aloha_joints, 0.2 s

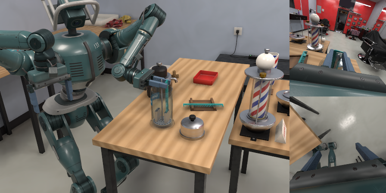R joints -19 129 35 106 -53 89 -146, 390 -310 230, 0 0 -100, 0 -100 0, 110. L joints 126 8 -129 123 -138 104 -42, 505 113 190, 92 37 -11, 37 -93 -1, 28. Torso joints 311. Base. Camera 1222 -668 644, -66 61 -43, 69 72 -4
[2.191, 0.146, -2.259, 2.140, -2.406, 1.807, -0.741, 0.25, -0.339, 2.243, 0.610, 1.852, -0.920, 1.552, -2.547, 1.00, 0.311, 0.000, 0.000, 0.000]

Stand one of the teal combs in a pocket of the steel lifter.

[2.183, 0.142, -2.265, 2.139, -2.411, 1.810, -0.734, 0.00, -0.339, 2.243, 0.610, 1.852, -0.920, 1.551, -2.547, 1.00, 0.311, 0.000, 0.000, 0.000]
